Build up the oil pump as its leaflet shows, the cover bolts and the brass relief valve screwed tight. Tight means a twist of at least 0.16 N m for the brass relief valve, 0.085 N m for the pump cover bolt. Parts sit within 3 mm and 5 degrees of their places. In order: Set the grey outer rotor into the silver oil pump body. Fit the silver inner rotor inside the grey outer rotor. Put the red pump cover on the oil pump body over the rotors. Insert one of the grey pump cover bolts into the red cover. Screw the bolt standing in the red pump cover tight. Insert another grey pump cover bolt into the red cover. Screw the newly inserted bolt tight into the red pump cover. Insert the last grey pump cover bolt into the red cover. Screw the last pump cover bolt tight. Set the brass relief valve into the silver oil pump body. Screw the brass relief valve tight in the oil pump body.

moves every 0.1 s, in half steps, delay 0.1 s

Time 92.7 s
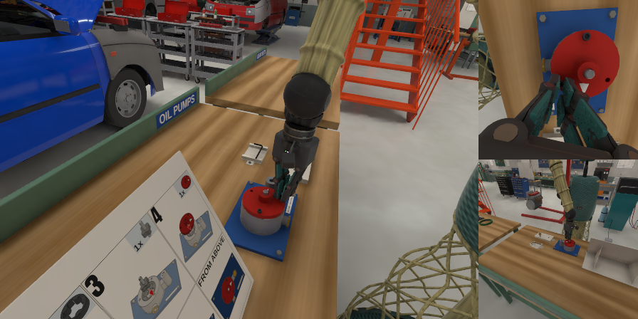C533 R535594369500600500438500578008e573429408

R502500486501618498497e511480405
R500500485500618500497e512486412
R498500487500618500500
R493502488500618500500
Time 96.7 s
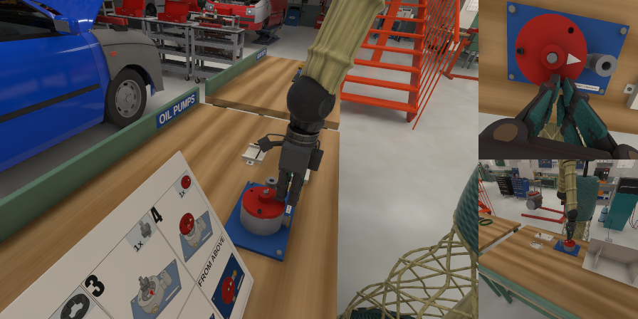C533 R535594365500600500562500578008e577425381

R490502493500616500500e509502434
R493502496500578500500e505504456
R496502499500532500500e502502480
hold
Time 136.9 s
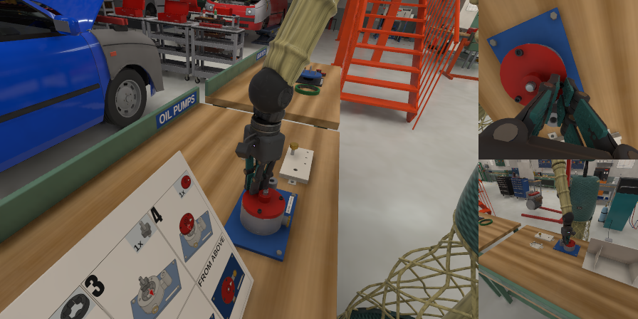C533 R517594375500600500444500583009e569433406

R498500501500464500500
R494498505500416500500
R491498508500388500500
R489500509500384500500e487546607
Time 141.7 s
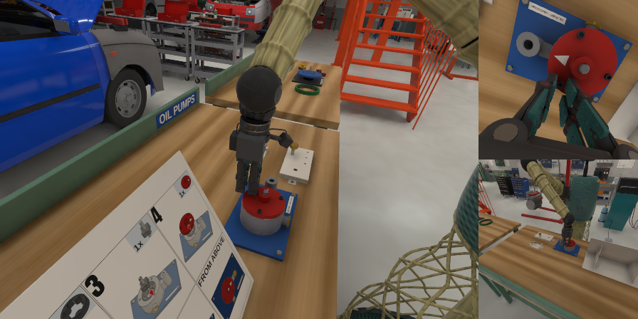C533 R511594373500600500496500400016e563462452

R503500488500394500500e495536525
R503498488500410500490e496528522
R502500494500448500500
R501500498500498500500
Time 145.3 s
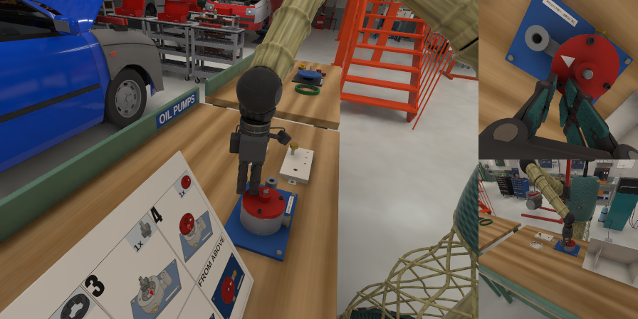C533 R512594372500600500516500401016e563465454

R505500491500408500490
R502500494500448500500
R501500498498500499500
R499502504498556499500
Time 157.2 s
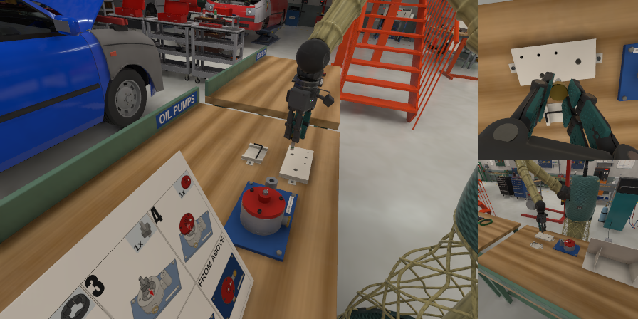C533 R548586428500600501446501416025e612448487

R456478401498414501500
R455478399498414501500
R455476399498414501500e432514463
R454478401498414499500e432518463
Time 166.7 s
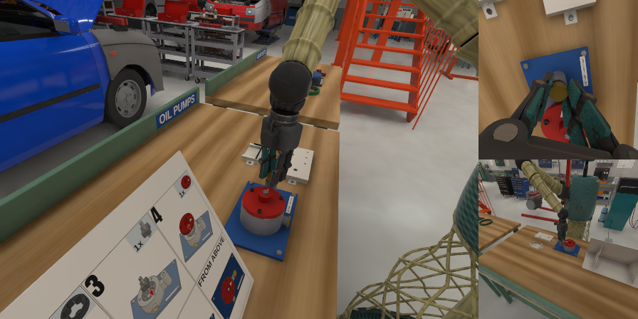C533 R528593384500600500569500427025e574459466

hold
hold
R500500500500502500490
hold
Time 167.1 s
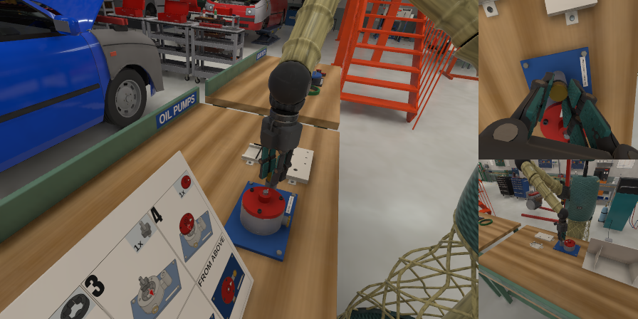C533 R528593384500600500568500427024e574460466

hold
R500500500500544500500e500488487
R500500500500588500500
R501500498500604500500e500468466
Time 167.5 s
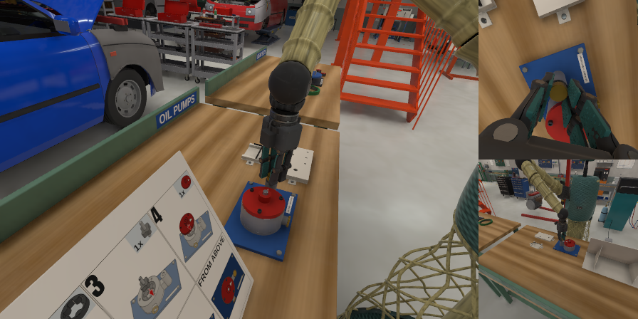C533 R528593384500600500542500409024e574457463

R501500498500604500500
R500500500500606500500e499464456
R501500498501608498500
R501500498501610498500e498458445
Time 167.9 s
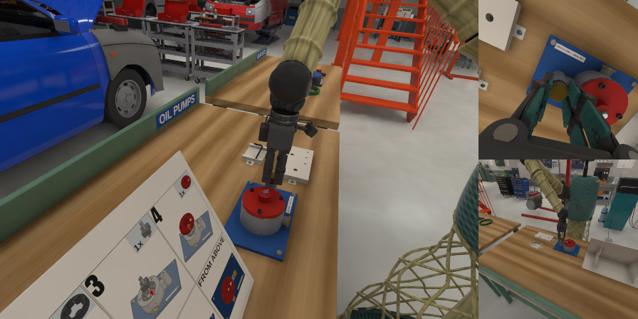C533 R528593385500600499464500407024e574449454

R501500498502614501500
R501500498502616499500e499454427
R501500498501616498500
R501500498500614500500
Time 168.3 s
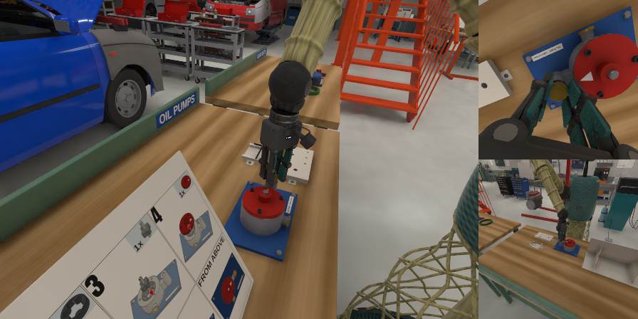C533 R528593385500600499406500467024e575439439

R501500498502614499500
R501500498502616499500
R501500498502614499500
R501500498501614498500e500474415
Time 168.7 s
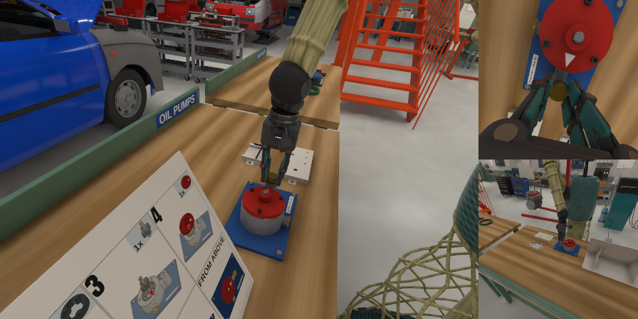C533 R528593385500600500414500551024e575430419

R501500498501616498500
R501500498501616498500
R501500498502614499500e503488426
R501502498502614501500
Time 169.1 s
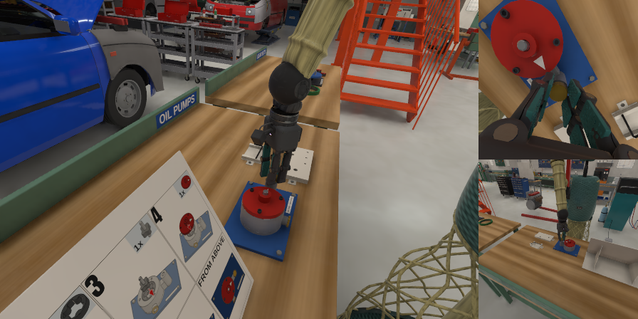C533 R528593385500600500483500599024e576426403

R501502498500614500500
R501502498501614498500
R501502498501614498500
R501502498500588500500
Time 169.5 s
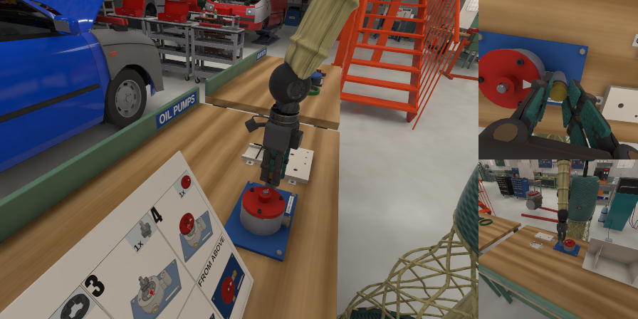C533 R528593385500600500565500576024e576425388

R501502498500542500500
hold
hold
R501500498500496500510
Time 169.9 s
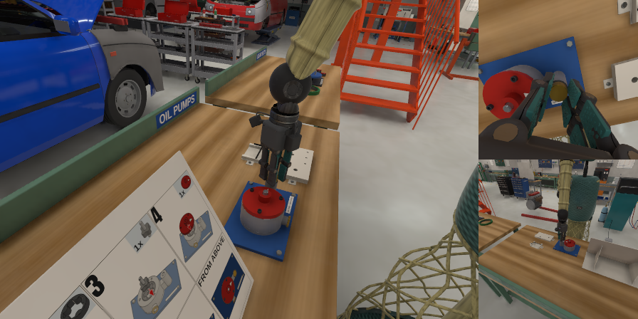C533 R528593385500600500578500562024e577425384

R501500498500486500509
R502500501500448500500
R502500501500408500500
R500500500500388500500
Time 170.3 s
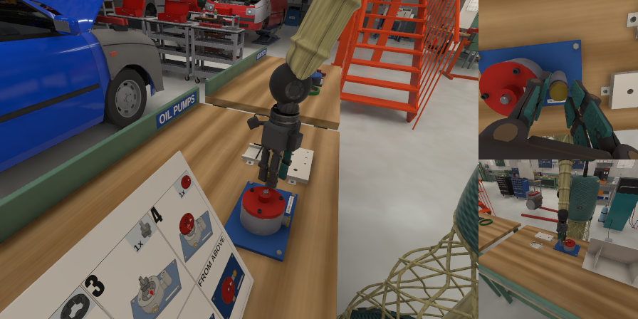C533 R528593385500600500550500587033e576425390

R500500500500386500500
R500500500500386500500
R499500498500386500500
R498500499500388500500e496514578
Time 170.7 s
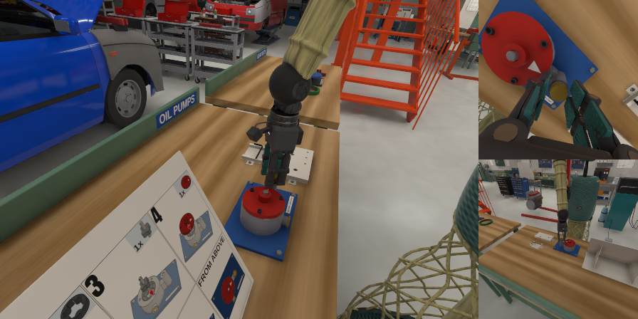C533 R528593384500600500466500594033e575427405

R500500500500388500500
R500498500500386500500
R500498500499386502500
R500500500499388502500
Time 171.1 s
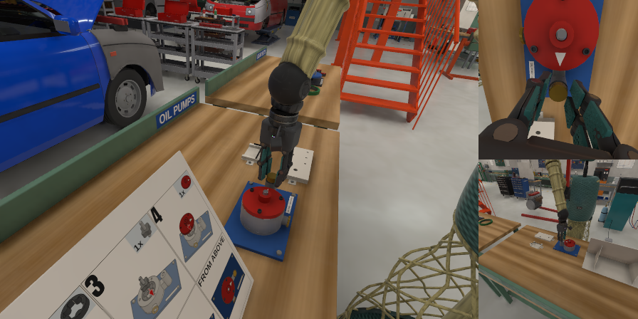C533 R528593385500600500406500535033e575432423

R500500500500388500500e497542595
R501500498500386500500
R500502500500386500500
R500502500500388500500
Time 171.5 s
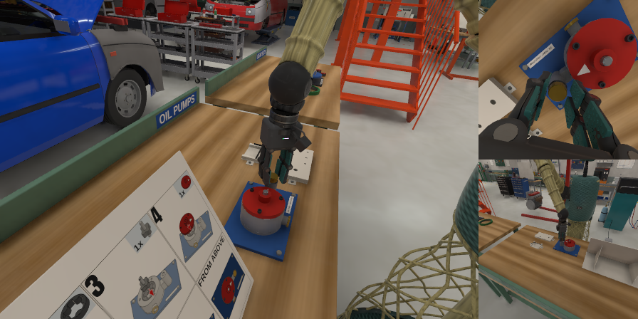C533 R528593385500600500413500451033e574441442

R501500498500388500500
R500500500500390500500e501548567
R500500500500390500500
R500500500498392499500
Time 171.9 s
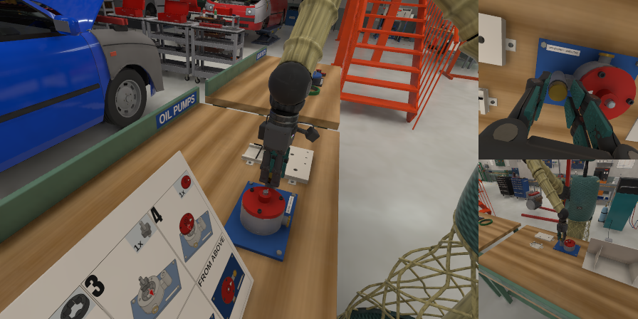C533 R528593385500600500478500403033e574451456

R501500498498392499500
R501500498500392500500e501538540
R501500498500394500485
R500500500500422500500
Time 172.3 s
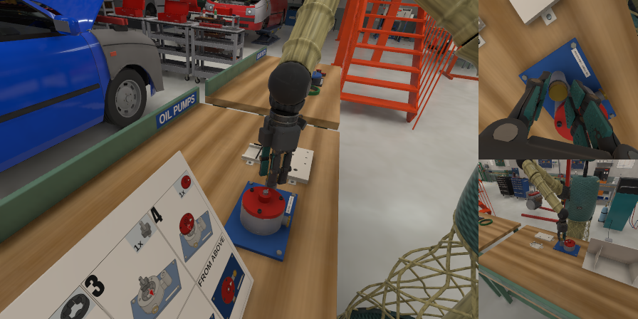C533 R528593384500600500555500417033e574459465

R500500500500464500500
R500500500500490500500
hold
hold
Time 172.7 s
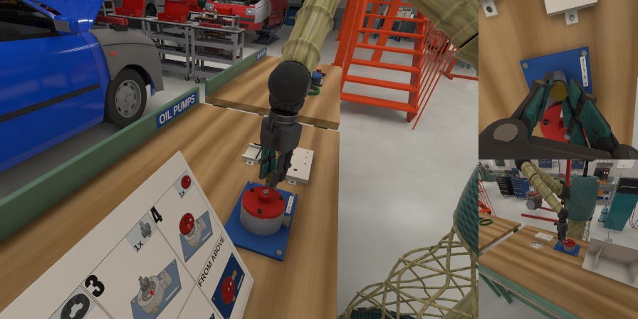C533 R528593384500600500568500427025e574460466

R500500500500544500490e498490491
R500500500500588500500
R500500500500604500500e499468468
R501500498502606501500
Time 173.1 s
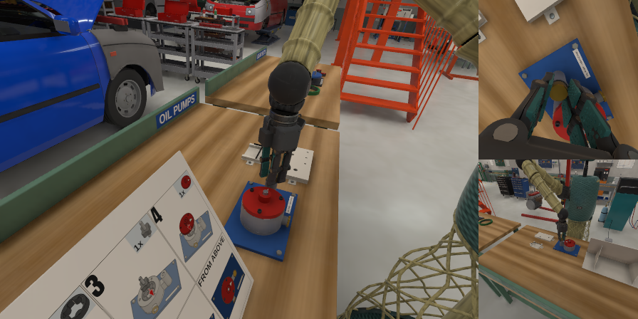C533 R528593384500600500524500403024e574456462

R501500498500606500500e500464458
R501500498500608500500
R501500498501610498500e499460448
R501500498501610498500
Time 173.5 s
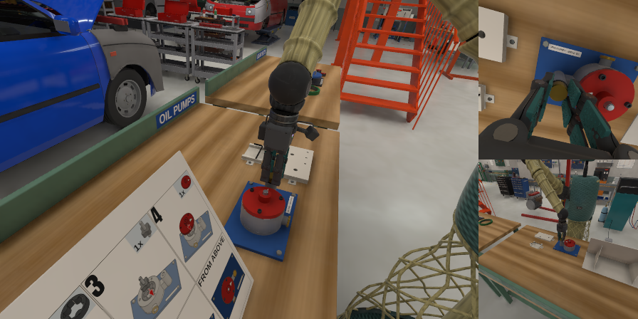C533 R528593385500600500445500416024e574447452

R501500498502610501500e498456435
R501500498502612501500
R501500498501614498500
R501500498501614498500
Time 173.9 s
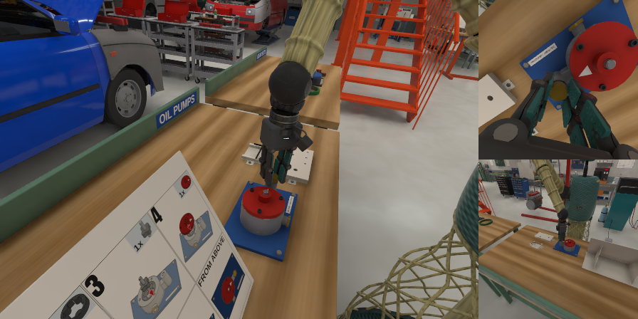C533 R528593385500600499401500486024e574438437

R501500498502614499500
R501500498502616499500
R501500498502616501500
R501500498502614501500
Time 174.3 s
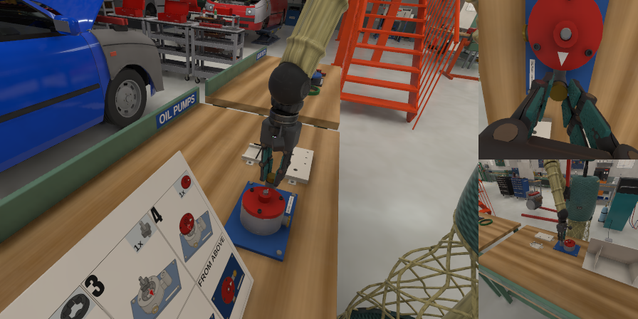C533 R528593385500600499426500567024e575430417

R501500498501614498500
R501500498501614498500e501486425
R501500498501614498500
R501500498500614500500
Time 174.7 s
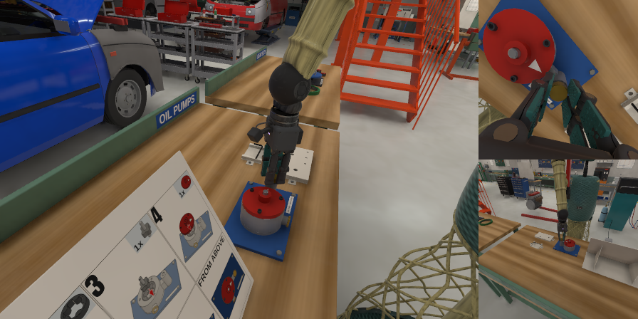C533 R528593385500600499503501600024e575426401

R501500498502614501500
R501500498501614498500
R501500498501592498500
R500500500500548500500
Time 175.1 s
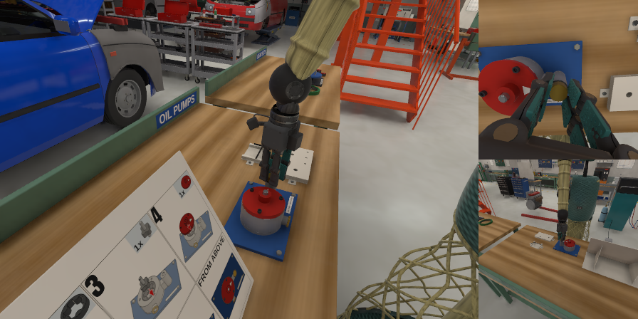C533 R528593385500600499574500567024e576425386

hold
hold
R501500498500496500510
R501500498502488501509
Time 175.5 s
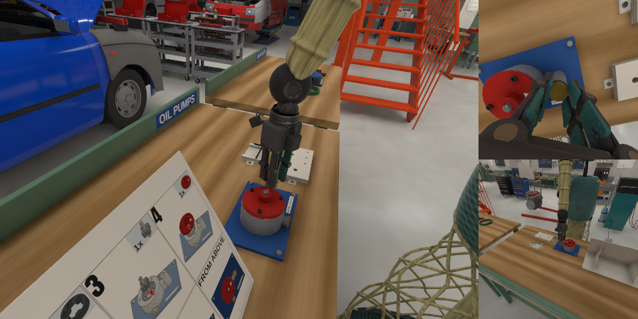C533 R528593385500600499577500563028e576425385

R500500500502448501500e499502533
R500500500500408500500
R499500502498390499500
R499500502500386500500
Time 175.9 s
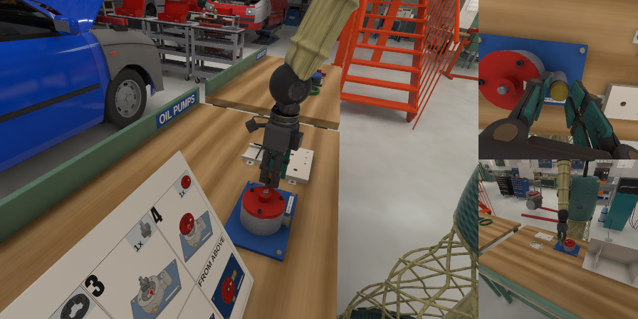C533 R528593385500600500530500595034e576426396

R501500498500386500500
R501500496500386500500
R500500500500386500500
R499500502499388502500
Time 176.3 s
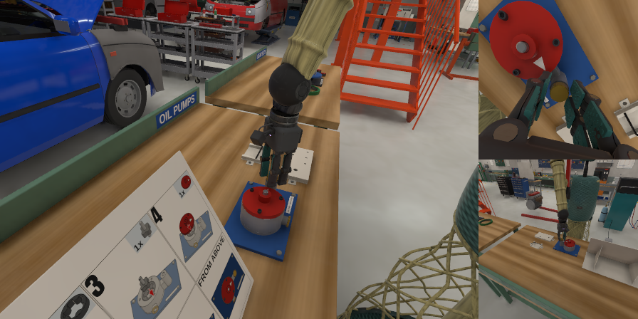C533 R528593384500600500446500584034e575428411

R500500500499388502500
R501500498500386500500
R501500498500386500500e495538594
R498500499500388500500
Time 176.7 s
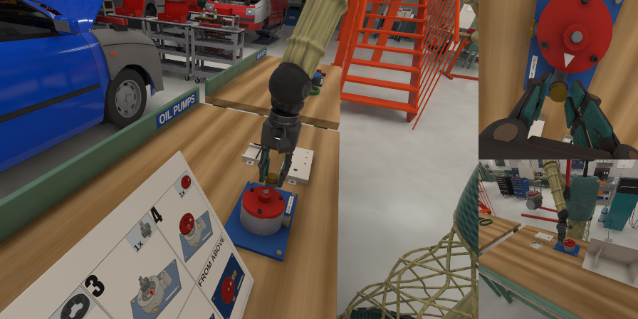C533 R528593384500600500401500514033e574435430

R500500500500388500500
R500500500500386500500
R501500498500386500500e500550577
R500500500500386500500
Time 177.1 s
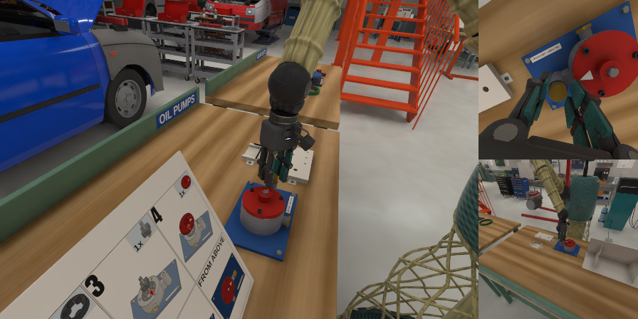C533 R528593384500600501425501434033e574445448

R500500500498388499500
R501500498498390499500
R501500498499392502500e501540546
R500500500499392502500
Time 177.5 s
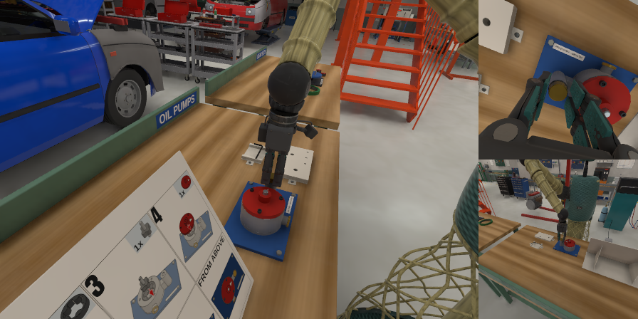C533 R528593384500600500498500400033e574454459

R500500500500394500500e501538538
R500500500500396500485
R501500498500422500500
R501500498500462500500
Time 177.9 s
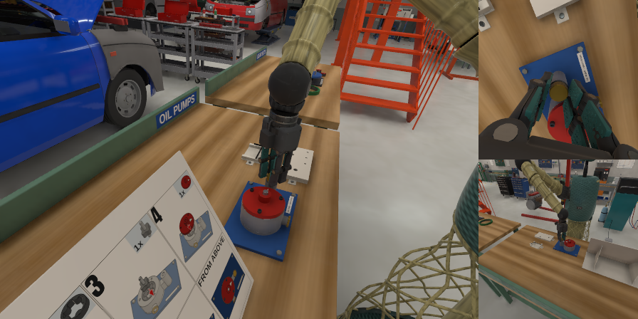C533 R528593384500600500565500424025e574460466

hold
hold
R500500500500508500490
R500500500500544500490e500492494
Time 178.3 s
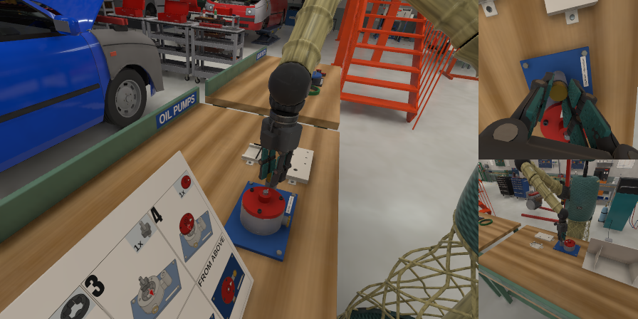C533 R528593384500600500567500425025e574461466

R500500500500582500490
R500500500500602500500
R500500500500604500500e498468466
R501500498500606500500
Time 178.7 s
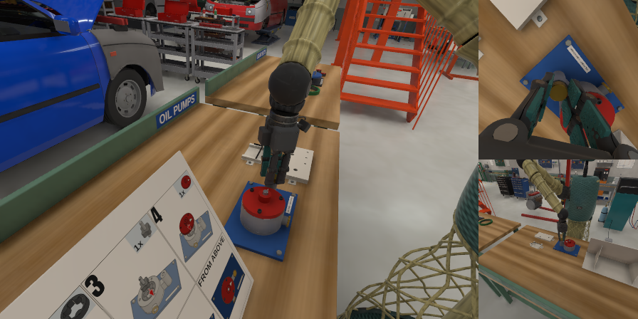C533 R528593384500600500504500400025e574455460

R501500498501608498500
R501500498501610498500e500462450
R501500498500610500500
R501500498500610500500e500456437
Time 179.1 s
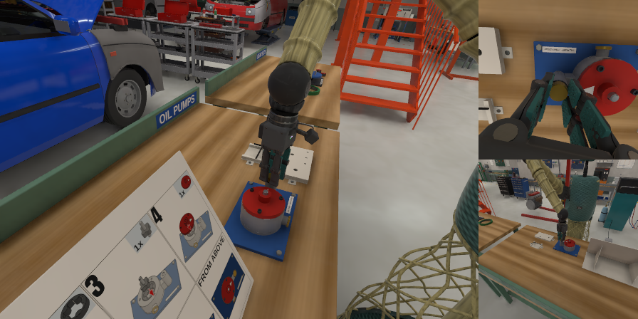C533 R528593385500600499429500430025e574446450

R501500498502610499500
R501500498502610499500e497456424
R501500498500610500500
R501500498500610500500
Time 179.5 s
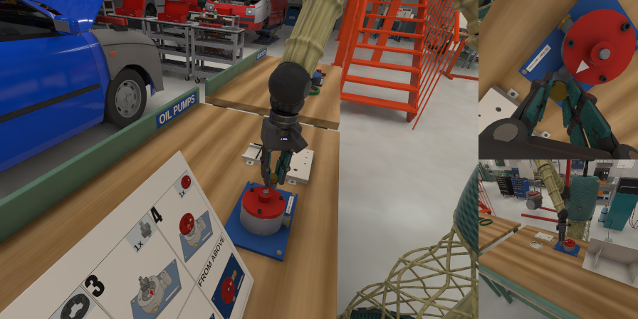C533 R528593385500600499400500505025e574436434

R501500498501610498500
R499500496502610499500
R499500498502608499500
R499500498500608500500e502482423
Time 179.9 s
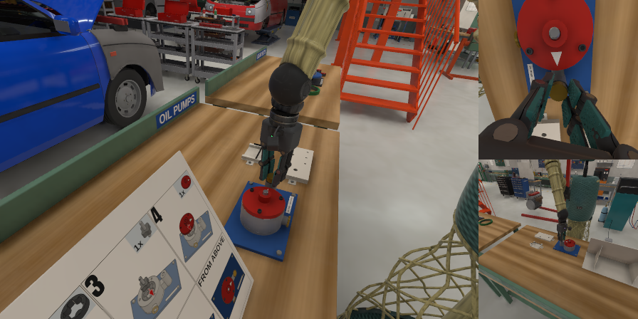C533 R528593385500600500436500577025e575429415

R499500498500610500500
R499500498500610500500
R499500498500608500500
R499500498500590500500
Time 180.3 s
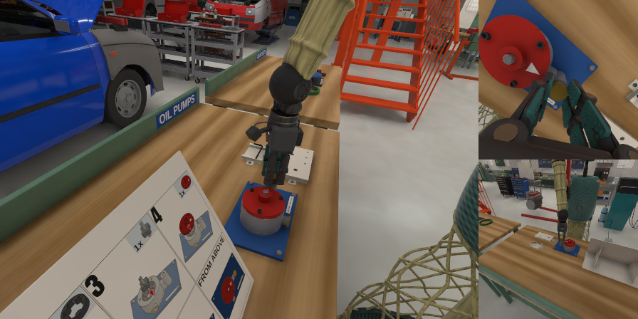C533 R528593385500600500514500599025e575426399

R499500498500570500500
R500500500500558500500
R500500500500554500500
R500500500500554500500
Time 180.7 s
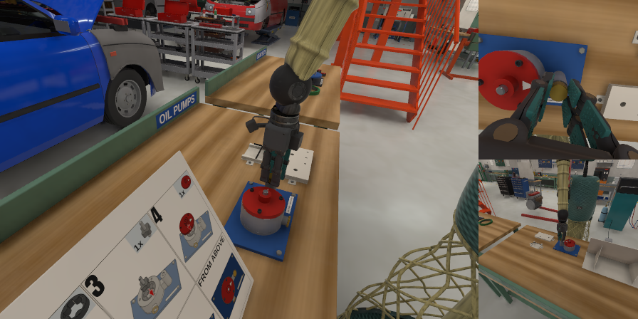C533 R528593385500600500558500582025e576426391

R500500500500554500500
R501500498501538498500
hold
R501500498500504500500
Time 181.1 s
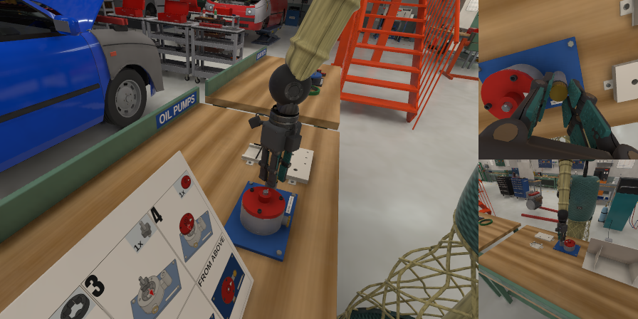C533 R528593385500600500578500563025e576426386

hold
R501500498500502500500
R501500498500518500500e500500500
R500500500500538500500
